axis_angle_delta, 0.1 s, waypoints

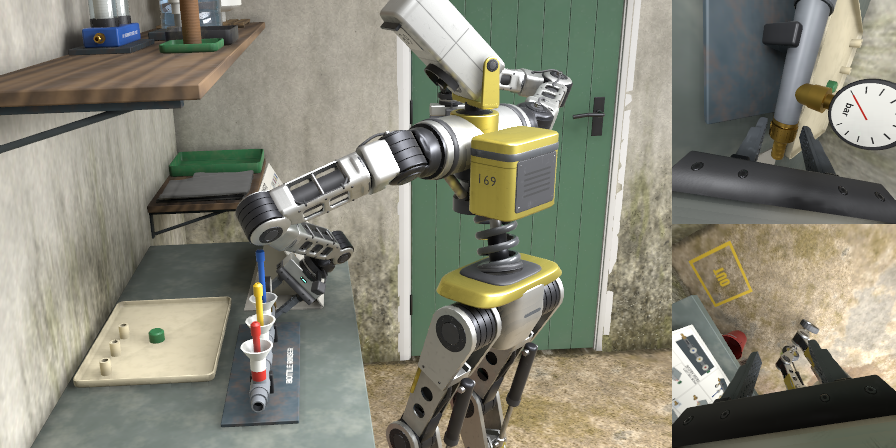R 327 -261 1088, 0 0 -100, -72 -69 0, 66. L 321 372 828, 46 62 -63, 41 49 77, 46. Base. Camera -946 1242 1529, 72 -62 -32, -66 -75 -3

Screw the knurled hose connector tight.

right position: 0.0 0.0 0.0; rotation: -0.64 -0.37 0.68 0.5; gripper: 6.7
left position: 0.0 -0.1 0.1; rotation: 0.74 -0.68 0.02 4.8
base: 0.0 0.0 0.0
